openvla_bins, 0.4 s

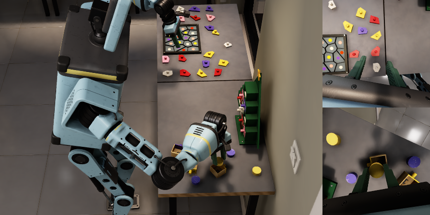R 240 214 1916, 15 78 61, -79 46 -39, 36. L 87 -318 2233, 35 69 63, -25 72 -65, 51. Base. Camera 1639, -3 -67 -74

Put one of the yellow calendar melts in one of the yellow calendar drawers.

126 133 123 128 132 132 78 128 128 128 128 128 128 118 128 128 128
